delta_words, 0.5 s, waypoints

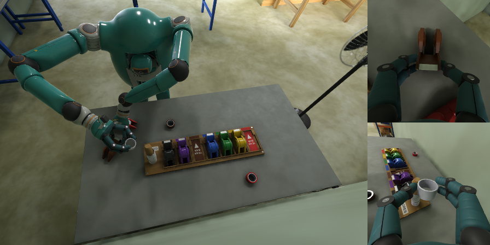R -204 629 265, 84 41 -36, -28 -25 -93, 37, tips 0 -31 146, 12 21 146, -12 24 147. L -338 837 369, -31 73 -61, -89 0 46, 38, tips 0 28 145, 12 -28 146, -12 -28 146. Base. Camera 879, 2 87 50, 100 -3 0

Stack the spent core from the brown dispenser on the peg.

R right 62 up 15 away 4 tipnear 1 ccw 11 tipright 12 close 15t500503499i500500500m500496499 L down 1 tipaway 0 close 15t500478493i500520494m500519495 B500500500
